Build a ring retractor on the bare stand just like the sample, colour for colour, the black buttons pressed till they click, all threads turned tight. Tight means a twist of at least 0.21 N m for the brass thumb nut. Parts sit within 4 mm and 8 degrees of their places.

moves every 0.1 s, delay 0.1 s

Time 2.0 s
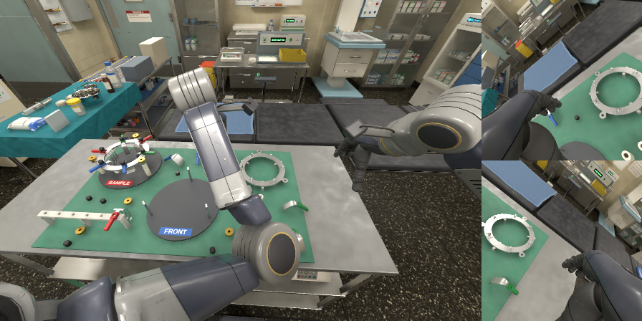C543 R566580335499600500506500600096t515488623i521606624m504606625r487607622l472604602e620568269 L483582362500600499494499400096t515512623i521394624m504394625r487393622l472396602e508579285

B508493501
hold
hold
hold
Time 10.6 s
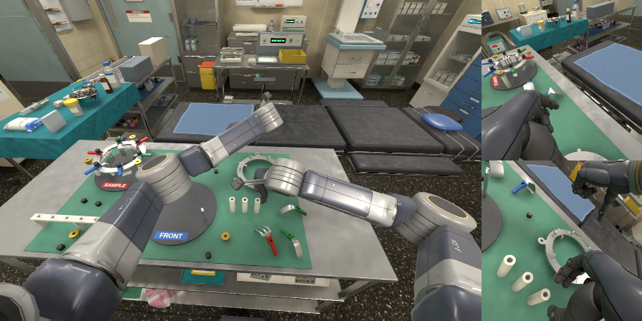C543 R514624346501600500488500599031t515524624i524569625m506570625r490541565l479539559e593583299 L499606400515588544595500468072t515512623i515395624m506456574r490460566l479462560e457574321

Rt500499500i500501500m500501500r500500501
Rm500501500l500500501
R500499499m500501500
hold
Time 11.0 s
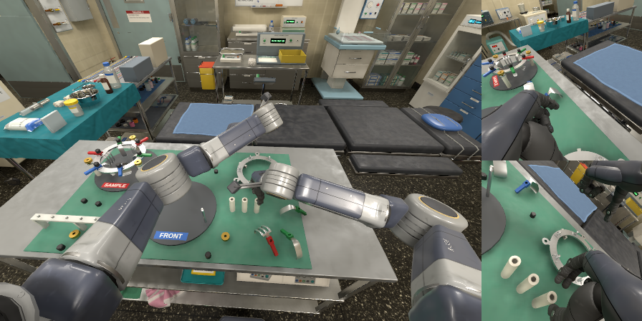C543 R514625347500600500488500599032t515523624i524570625m506570625r490540566l479539560e592584300 L499606400515588544595500468072t515512623i515395624m506456574r490460566l479462560e456574322

L499499499
R499499498
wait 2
R500500499 L497498498500501500500
R500508499 L488494497499505500500
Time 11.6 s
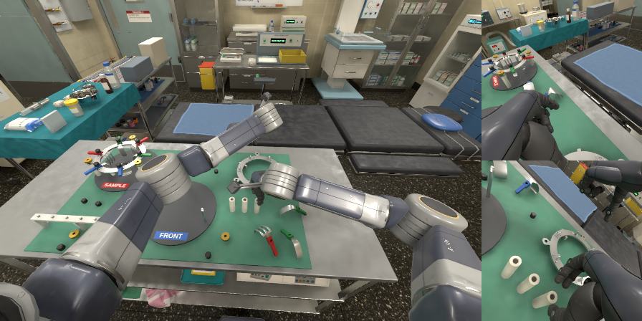C543 R514625346500600500488500599032t515523624i524570625m506570625r490540566l479539560e592584299 L499605400515588544595500467072t515512623i515395624m506456574r490460566l479462560e456574322

R501516500t500504500i500496500m500496500 L476490495498509501500
R500519500t500512500i500488500m500488500 L458491491496516502500
R500517499t500502500i500498500m500499500 L443494488494523503500e427511490
R499510499t500507499i500497499m500497499r500500499l500500499 L435496486494527504500e422511481
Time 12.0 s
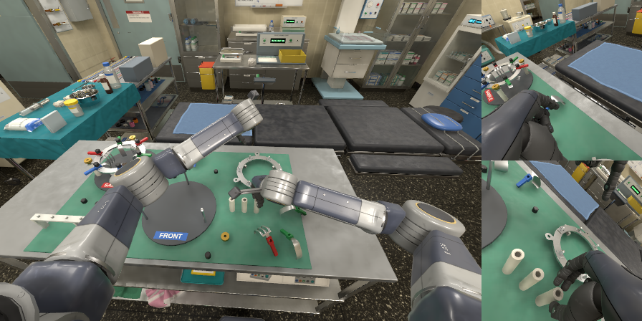C543 R514632347500600500488500599017t515531624i524563626m506563625r490540566l479539560e592588297 L482602397522591535584500446072t515512623i515395624m506456574r490460566l479462560e433577320

R499503499500500500500t500504500i500495500m500495500 L434498486494527505500e428510473
Rt500503500i500495500m500496500l501500500 L435499486494527505500e436509467
Rt500498500i500501500m500496500 L435500486495528506500e444508463
Rt501505498i499499499m500500499 L435499486496528507500e451505461
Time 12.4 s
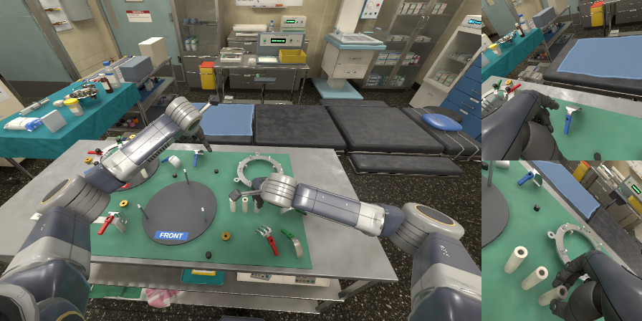C543 R514633347500600500488500599015t515531625i524561626m507560625r490540566l479539559e593589297 L454602391525595517555500417072t515512623i515395624m506456574r490460566l479462560e404581307

Rt501512496i499496498m500497498r500500497l500500498 L435499486496528507500e460502463
Rt501510497i499495498 L435499486497527507500e467500465
R500498499t501508498r500500497l501500497 L436500486498527507500e474500468
R501488499i499494499r500500497e501492504 L437499485499528508500e480498473
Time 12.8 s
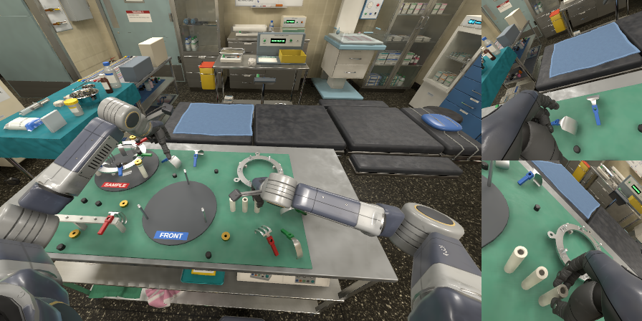C543 R514633347500600500488500599012t515534623i524562625m507560624r490540563l479539557e593589297 L426602385520598504518500402072t515512623i515395624m506456574r490460566l479462560e389582291

R501475499l501501498e501486506 L437499485500528508500e484496479
R500460499r500500497l500500498e499480510 L437499485500528508500e489494485
R497449498e496475513 L438500484501528508500e492492491
R489445496t501509498i499494498m499496499r500501497l500500498e488471518 L439501485502528508500e495490496
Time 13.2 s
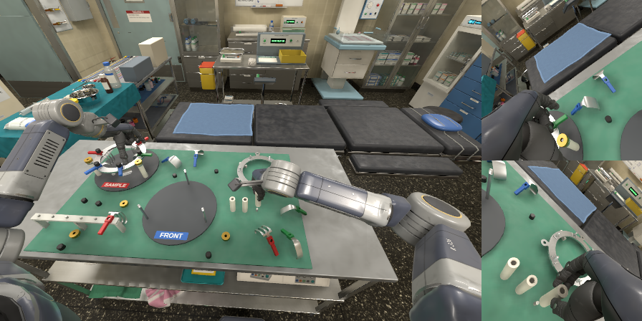C543 R514617347500600500488500599012t515533624i524561626m507560624r490540560l479539554e593580301 L397602379509600498476500403072t515512623i515395624m506456574r490460566l479462560e383580283

R478447493t501510498l500501498e477470522 L443503486503526507500e497488502
R463460489t501512497i499493498r500501498l500501498e462475526 L457506488502520506500
R451476486t501512496m500496498r500501498e452482525 L472507491502513504500
R445492484t501512496i499492498l500501499e446490520 L487504496501507502500
